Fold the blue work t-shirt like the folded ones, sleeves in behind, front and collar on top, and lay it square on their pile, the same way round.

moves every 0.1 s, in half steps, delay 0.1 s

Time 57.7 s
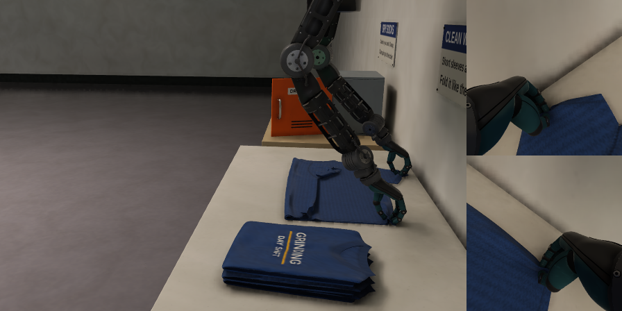C515 R621647601500600500599500485004t517545618i521560622m504566623r488568622e547525607 L667648713500600500401500516002t517455618i521441622m504435623r488433622e587532737

R494502500t500505499i500494499r500495500 L494504500t501495499i499506499r500505500
R494504500t500504500m500497500r500495500 L494506500t500497500m500503500r500505500
R494506500t500503500i500494499r500496500 L493506501t500499500i500505499r500504500
R493506501t500502500m500497500r500497500 L492506503r500503500
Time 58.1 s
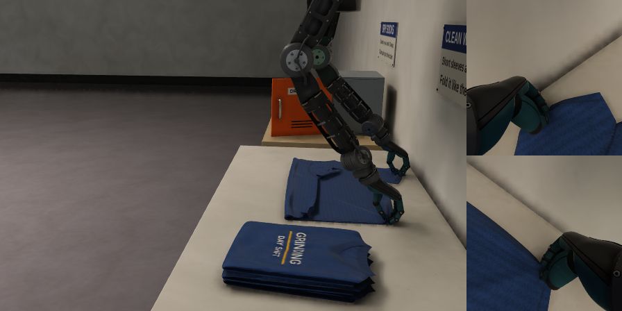C515 R621647601501600500599499484000t517546619i521560623m504561624r488562622e547525608 L666648713501600499401501516000t516454619i520440623m504439623r488439622e586531736

R490506501r500497500 L490506504t500499500r500502500
R489504503t500504499i500494498m500496499 L489506503t500497499i500507498m500502500
R487506501t501509497i500491498m501495499r500498500 L489506503t501488495i499511496m500505499r500501500
R489506503t501511495i500489496m501495498 L489506503t501487495i499512496r500501500
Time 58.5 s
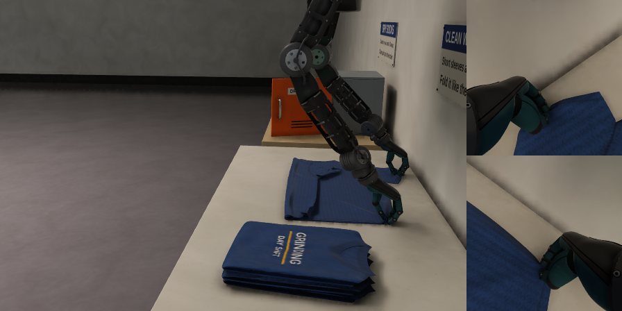C515 R620647601501600500599499485000t517545620i521560624m504560624r488558622e546524609 L665648713501600499401501516000t516455619i521441624m504441623r488441622e586531736

R490506501t501514494i499487496m501494498r500499500 L489506503t502486494i499513496m500504499r500502500
R487506501t501515493i499486495m500493498r500499500 L487506504t502486494m500504499
R487504501 L487506504t502485493i499515495m500505498r500502500
R487506501t501516492m500493497r500498500 L487508504i499516495m500505498r500502500
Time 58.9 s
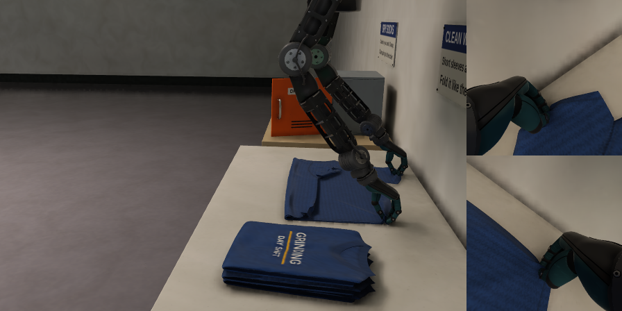C515 R619647602501600500599499485000t517546620i521560624m504559624r488557622e546524609 L665648713501600499401501516000t516454620i521440625m504442624r488443622e585531736

Ri499485494m500493497 L489508503t502484493m500506498
Rt501517492 L492506503i500516494
Lt502483492i500517494r500501500
Lt502482492m501506498r500502500
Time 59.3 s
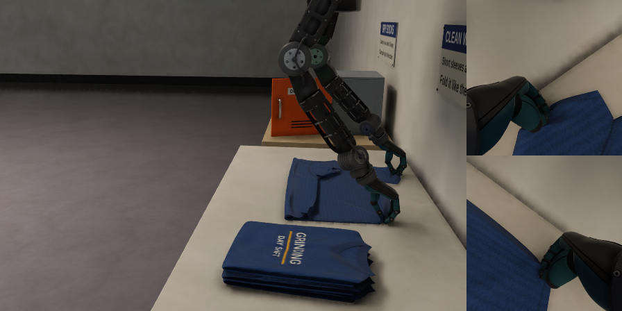C515 R619647602501600500599499485000t517546620i520560624m504557624r488555622e546524609 L664647714501600499401501516000t517454621i521440625m504444624r488445622e584531736

R493504499i500484495
Li498517493r500502500
Rr500499500 Lt501481491i498518493m500507497
Rt502518492i500483494m501493498 L494506500
hold
Rt502519491m501493497r500499500 Lr500501500
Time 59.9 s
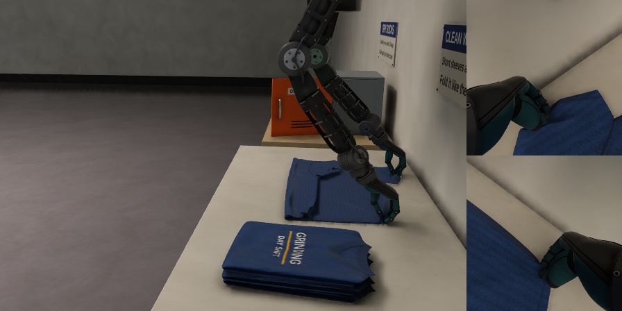C515 R619647602501600500599499485000t517546621i520560625m504556624r488554622e545524609 L664647714501600499401501516000t517454621i523441626m504445624r488447622e584531737

Ri500482493r500498500 L494506500
hold
L494504500501500501500i497519492
R494498497499502504500 L493486501
R493490499 L492464500503498503500t501481490
R496486501500500503500m500492497 L492452503
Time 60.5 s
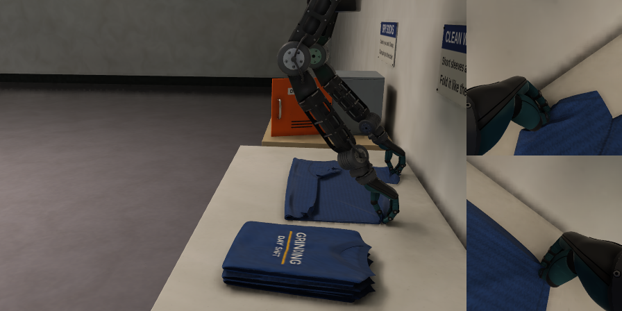C515 R618646601500600500599500484000t517546621i519560625m504556625r488552622e545524609 L663645714500600500401500516000t517453621i522440626m504445624r488448622e583530737

R500486503 L493452499
R497488500 L487456501
R494488503t502520490 L483456503
R494488500 L479458504
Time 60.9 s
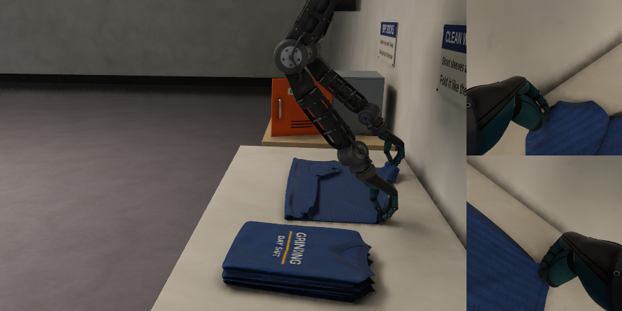C515 R617644602499600500599501484000t516546621i519560625m503555625r488552622e542522607 L661636714500600501401500515000t517453621i522440626m504445624r488448622e576527743

R497488500 L477458503
R493490501 L475462503
R493490501 L472464506
R493492501 L470466507
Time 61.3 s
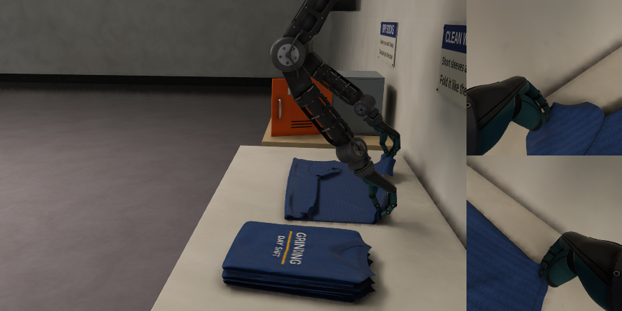C515 R616641602499600500599501484000t516546621i519560625m503555625r488552622e540521606 L656627715500600501401500515000t517453621i522440626m504445624r488448622e569523747

R493492501 L466466506
R490492501 L463468506
R489492503 L462472507
R490492501 L459476507
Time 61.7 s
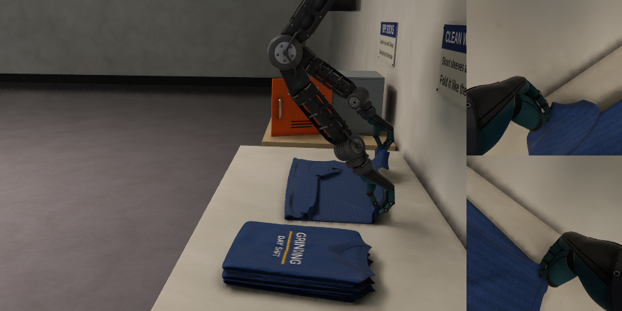C515 R614640602499600500599501484000t516546621i519560625m503555625r488552622e537519606 L649621716500600501401500515000t517453621i522440626m504445624r488448622e561518750

R490492501 L458476508
R487494501 L455480506
R487496501 L455482508
R489496503 L452486508
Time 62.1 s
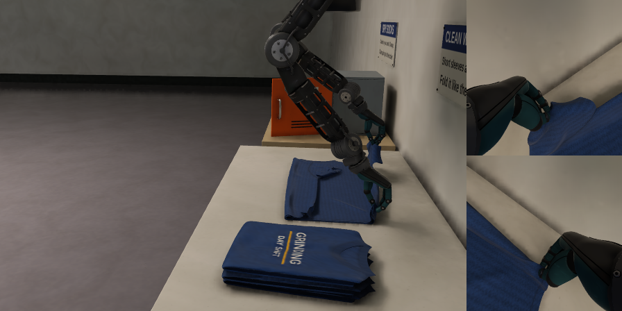C515 R612638603499600500599501484000t516546621i519560625m503555625r488552622e535517606 L640616718500600501401500515000t517453621i522440626m504445624r488448622e553511750

R489496503 L452488508
R487498504499500496500 L449492508500500497500
R487500501499500493500 L449494508499500493500
R486500503499500493500 L448498510497500492500
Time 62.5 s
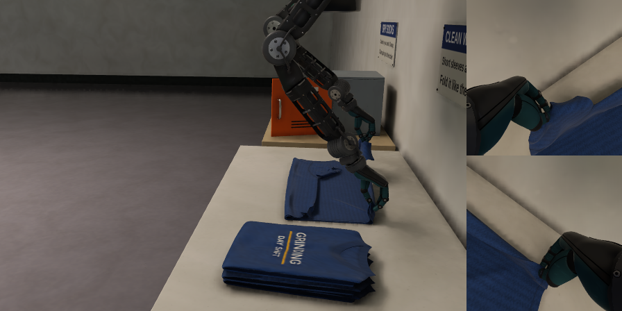C515 R610637603501600499599499484000t516546621i519560625m503555625r488552622e534516608 L630614719501600500401501515000t517453621i522440626m504445624r488448622e545505748

R486500500497500492500 L449502508497500492500
R486502503499500490500 L450506510500500492500
R484502504499500490500 L450508510500500492500
R486502500497500492500 L450512507499500490500
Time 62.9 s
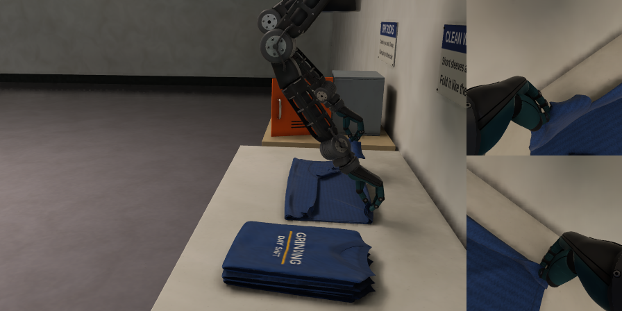C515 R607638604507600499599493484000t516546621i519560625m503555625r488552622e534515616 L620614721507600499401507515000t517453621i522440626m504445624r488448622e538499740

R487504501499500493500e504500516 L452514508499500490500
R489506503500500492500e504502507 L452516508499500493500
R487504501499500490500e506502509 L453518507499500493500e494496480
R487506504499500490500e508502511 L456522507499500490500e500502489
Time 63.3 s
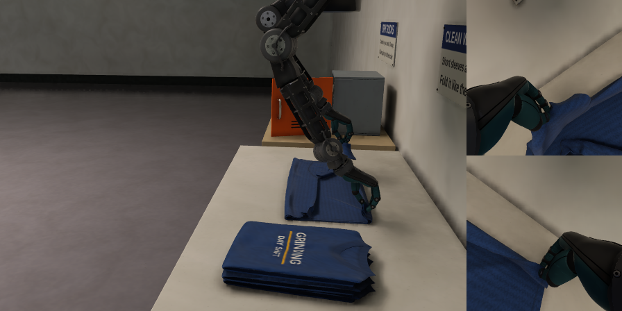C515 R605638604513599498598487485000t516546621i519560625m503555625r488552622e535515620 L610617722513599498402513515000t517453621i522440626m504445624r488448622e535496731

R489506503497500492500e508504506 L459524510499500490500e504506493
R490508501499500493500i501481493 L462528507497500492500e508512497
R490508501500500492500 L463530506499500493500e511516503
R490510501500500492500r500499500 L465532507500500492500e514520509
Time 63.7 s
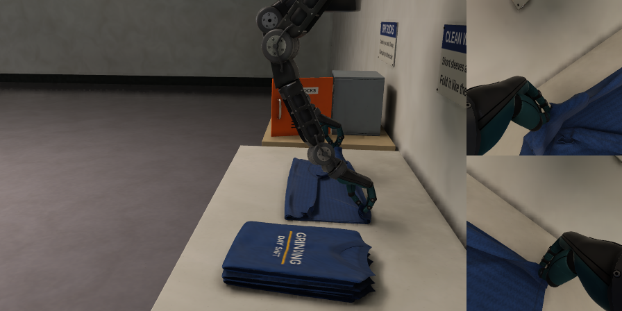C515 R602640604519598496597481485000t517546621i521559626m503554625r488552622e537516622 L602622724520598497403520515000t517453621i522440626m504445624r488448622e535497729

R490510501499500490500t501520490m501494497e510510496 L469532506500500492500e517524511
R493510501497500492500e509510492 L472536506499500493500e523530514
R493510501497500492500e510510490 L475538503497500492500e527534516
R496510501500500492500m501493497e513512490 L477538503497500492500e532538516
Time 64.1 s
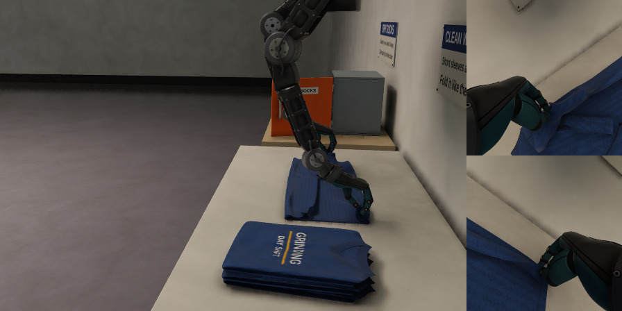C515 R601642604525597495595474485000t518547621i523559626m504554624r488552622e539517621 L596629725526597496405526515000t517453621i522440626m504445624r488448622e539502731

R494512500500500492500e514512489 L479540504500500492500e538542516
R494512500500500492500e517514486 L483542506500500492500
R494512500497500492500i497481492r500499500e518514484 L486544503499500493500
R497512500497500492500e520516483 L490544501499500493500
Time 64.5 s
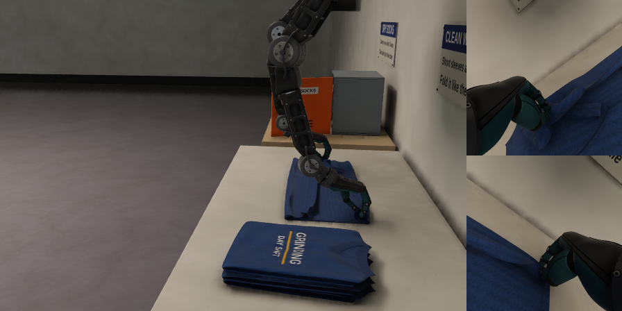C515 R600644605531595495594468485000t518547621i523559626m504554625r488551622e542520619 L592637726532595496407533514000t517453621i522440626m504445624r488448622e546510734

R499512499500500492500e520516483 L494542500499500493500
R500508500500500494500e514512489 L499528501
L499512501499500499500
hold
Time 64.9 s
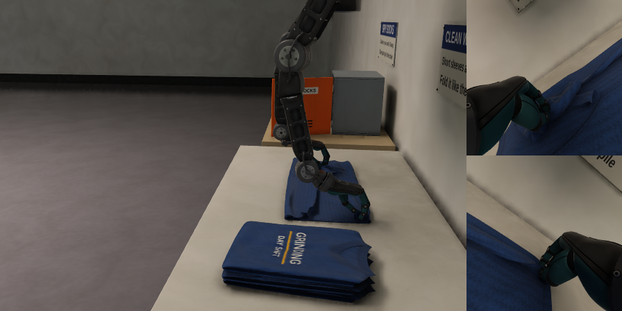C515 R600645604536593494592463485000t518547621i523559626m504554625r488551622e545523616 L592643726536593495408537514000t517453621i522440626m504445624r488448622e558520733

hold
hold
hold
hold
R497500500500500503500 L497498500501502501500
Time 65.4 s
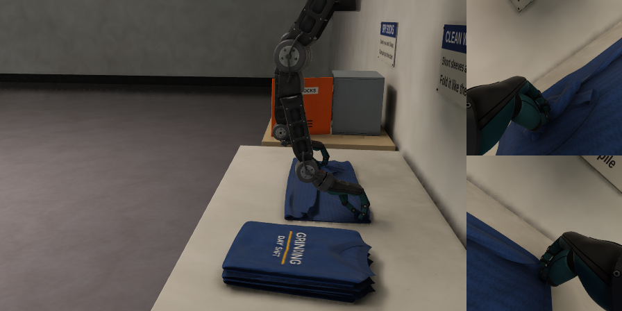C515 R600646605536593494592464485000t518547621i523559626m504554625r488551622e545523616 L591644726536593494408537514000t517453621i522440626m504445624r488448622e559520733

R493498501501500504500t500514494i498485494m500496497r500502500 L494498500501502504500t501487494i498515494m500504498r500498500
R492498503501500507500t499500500i498493497m500501499r500506500e482492493 L493498501501500507500t499501500i498507498m500499500r500495500
R493498501501500507500t498487502i498501499m500507500r500510500e480490489 L493498501501500507500t498514503i499498499m500493501r500490500
R494498500501500507500t498483503i499503499m500508501r500510500e482490493 L493498501501500510500t498516503i499497499m500492501r500492499
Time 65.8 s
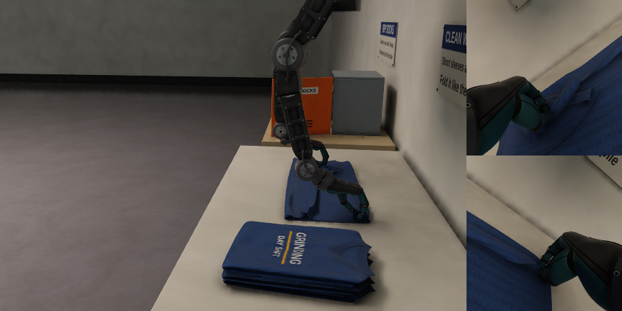C515 R599645605533594495593467485000t517546621i522560626m504556624r488554622e543522616 L590643726533594495407533515000t516455621i521441626m504444624r488445622e556519733

R493498501503500508500t498483503i500505500m500508501r500507500e483490497 L493498501501500510500t499516503i500495500m500493501r500493500
R493498501501500510500i500506500m500506500r500506500 L494496503501500507500t500509501i500495501m500495501r500494500
R494498500500500508500t500494500i500506500m500505500r500506500e484490493 L494496500501500507500t500506500i500494500m500495500r500494500
R493498501500500508500m500504500r500505500 L494498500500500508500i500495500r500495500
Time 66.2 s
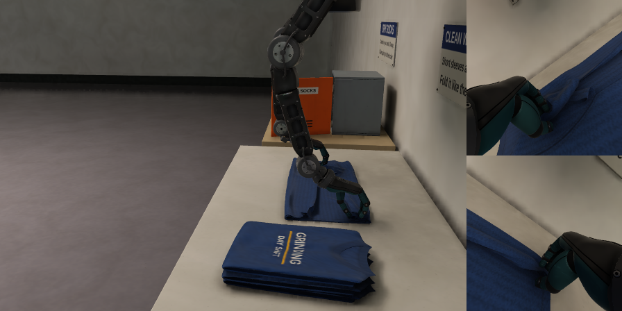C515 R597645605527596496595473485022t515528625i521564625m504565625r488565621e540520615 L589643726528596496405528515022t515472625i521436625m504435626r488435622e552515734

R493498501501500507500t500496500i500505501m500505501r500505500 L493498501501500510500t500504500i500495500m500496500r500496500
R494498500503500508500t500496500m500504500r500504500 L493498501503500508500t500504500i500496500m500496500r500496500
R493498501503500508500t500494500i500505500m500505500r500505500e486490489 L493498501501500507500t500505500i500495500m500494500r500495500
R494496500500500508500t500496500r500504500 L494498500501500507500t500504500r500496500
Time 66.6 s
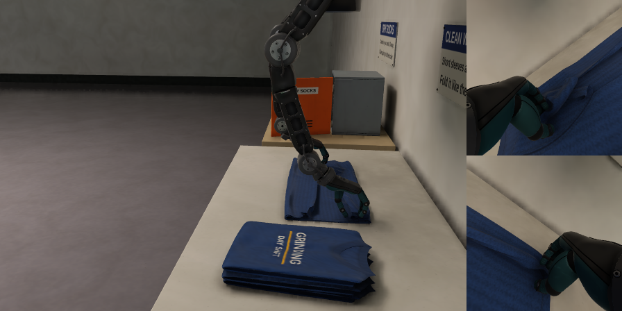C515 R595645605521598497596479485032t515523624i521570626m504571625r488571622e537518614 L587642726521598497404521516032t515477624i521430625m504430625r488429621e549513734

R494498500500500508500t500496500i500505500m500504500r500504500 L493498501501500510500t500505500i500495500m500495500r500495500
R493498504501500510500t500496500i500504500m500504500r500504500 L493498501501500510500t500504500r500496500
R493498501501500507500 L494498500501500507500
R497498500501500504500 L497498500
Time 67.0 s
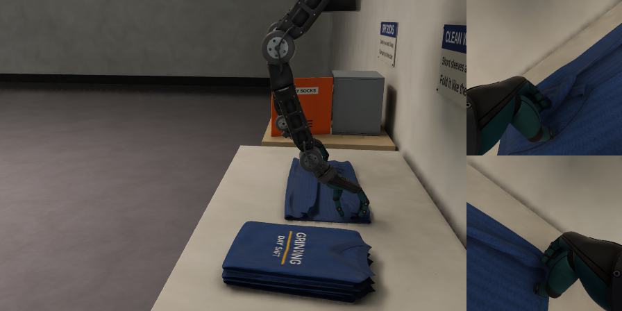C515 R594644606515599497598485484042t515518624i521576625m504576625r488576622e534516613 L585642727515599498402515516043t515482624i521424625m504424625r488424622e547510735

hold
R500500500
hold
hold
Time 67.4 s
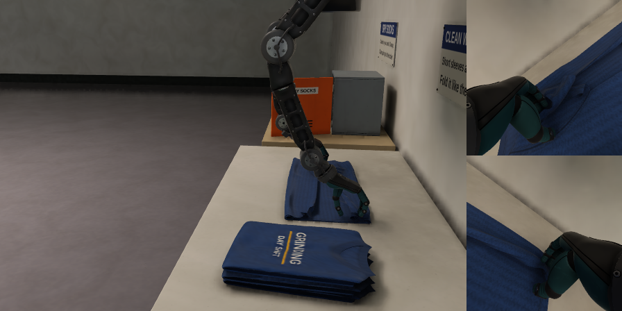C515 R594644606514599498598486484044t515517624i521576625m504577625r488577622e534516613 L585642727514599498402514516044t515482624i521424625m504424625r488423621e546510735

L500500500
R497502500501500504500 L497500500500500506500
R494504500501500513500 L493502499501500513500
R492504500503500517500 L489502497501500518500
R490504501503500520500 L484504496503500520500
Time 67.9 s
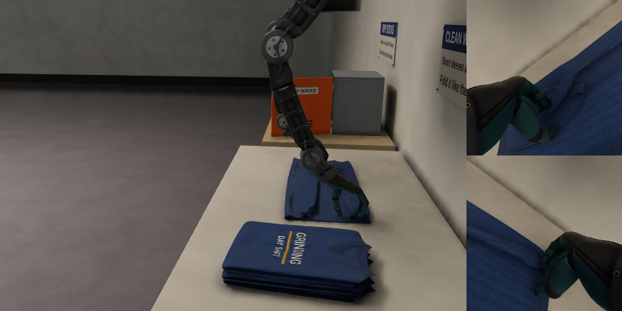C515 R593644606510599498598490484044t515517624i521576625m504577625r488577622e533515613 L584642727510599498402511516044t515482624i521424625m504424625r488423621e545509735

R486504503503500520500 L479504496503500520500
R482502504503500520500 L477502494503500520500
R479502504503500517500 L472502494504500518500
R473502504503500514500 L469502494503500514500
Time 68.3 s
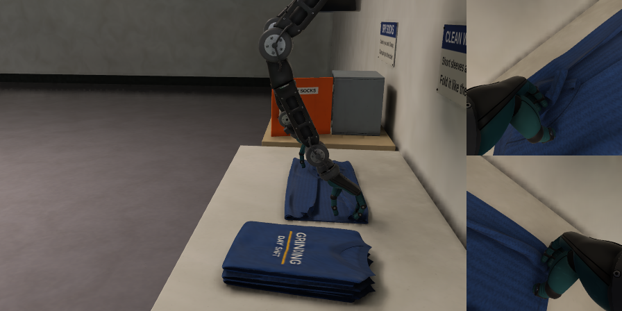C515 R590645606496600500599504484045t515517624i521576625m504577625r488577622e532514612 L580643726496600500401496516044t515482624i521424625m504424625r488423621e543506735

R472500503 L466500494503500508500
R469502506501500504500 L465500496
R472500506 L463498494e496494501
R475498506 L470496493e494494506
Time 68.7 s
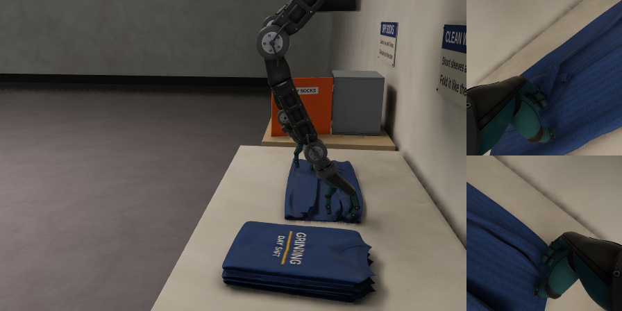C515 R584645607490600502598510484045t515517624i521577625m504577625r488577622e530512612 L573643725489599502402489516044t515482624i521424625m504424625r488423621e541504733

R476492504 L475490497e490488501
R480484503i500499500 L476482496e486482500
R487472501 L483472497e482472507
R492462503 L487462499
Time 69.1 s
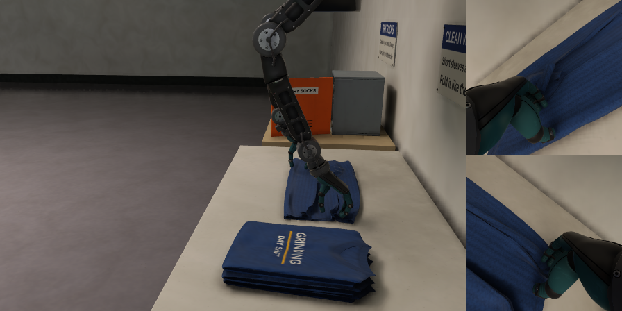C515 R579643608490599502598511484045t515517624i521577625m504577625r488577622e527510613 L567641723489599502402489516044t515482624i521424625m504424625r488423621e539502733

R496466501 L494466500
R500482500
R503496500 L503496500
hold
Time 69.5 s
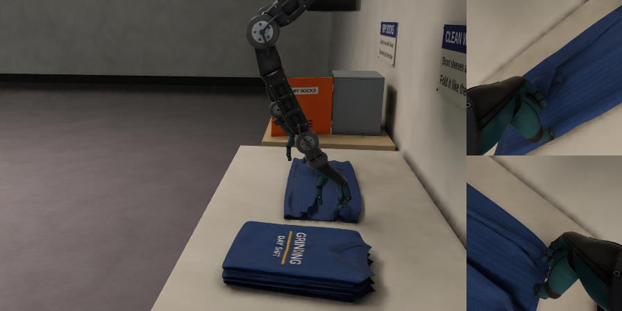C515 R578637608489599502598511484045t515517624i521576625m504577625r488577622e523505613 L566635723489599502402489516044t515482624i521424625m504424625r488423621e535496734

hold
hold
hold
hold
R516494499 L516494496
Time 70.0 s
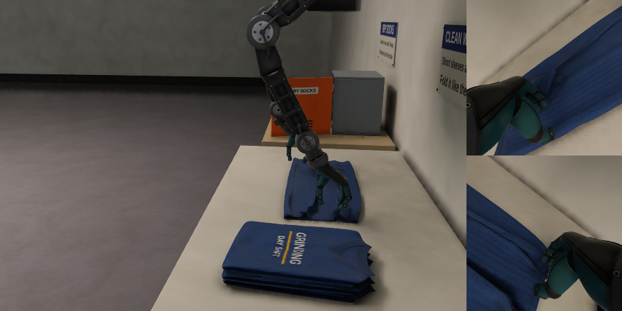C515 R578637608490599502598511484045t515517624i521576625m504577625r488577622e523505613 L566635723489599502402489516044t515482624i521424625m504424625r488423621e535496734

R533488496 L533490493
R547482493 L550486490
R550482493 L552486490499498501500
R552482496499500501500 L555484487
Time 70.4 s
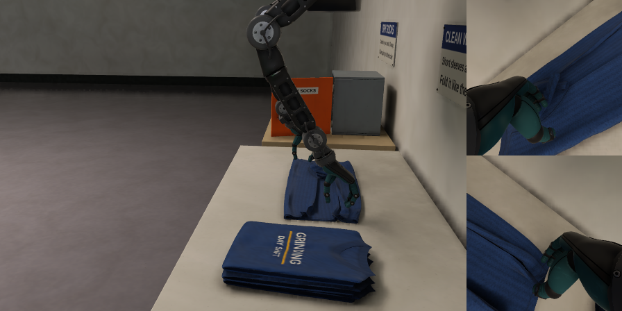C515 R585635607490599502598511484045t515517624i521576625m504577625r488577622e523505613 L573633722489599502402489516044t515482624i521424625m504424625r488423621e535496734

R555482499 L559484483e500500497
R555480502 L565482480e500504492
R555478502501500501500 L567482479
R557478506 L569482476501500501500
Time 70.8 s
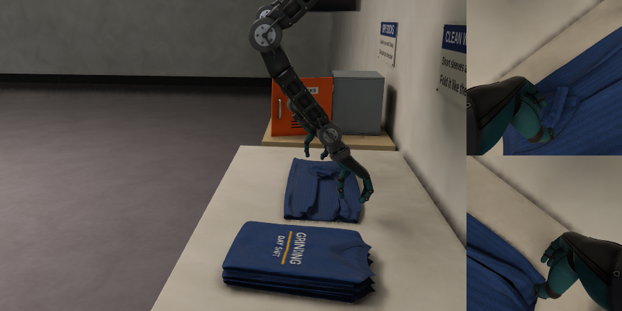C515 R596631607489599501598511484045t515517624i521576625m504577625r488577622e525507613 L585630719489599501402489515044t515482624i521424625m504424625r488423621e535496733

R558480507 L571482475
R557480511 L572482471
R555480513e516514499 L571482469e513518479
R554480517499500501500e516516493 L574482466499500501500
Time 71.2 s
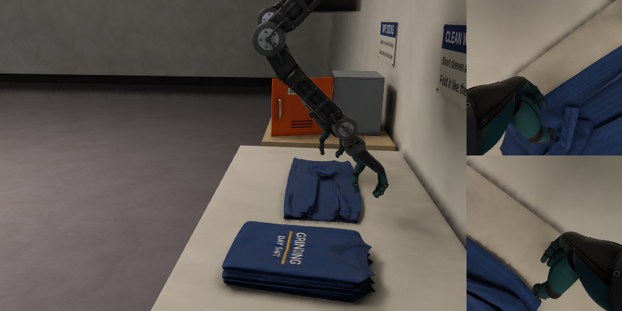C515 R607627609488599502598512484045t515517624i521576625m504577625r488577622e527510615 L599626713488599502402488515044t515482624i521424625m504424625r488423621e536498727

R552482519e517516492 L575484465
R548484523e517516494 L575484462e523528486
R547484524501500501500e518516493 L572484459e523530494
R542484528e517518492 L568486461e527532501
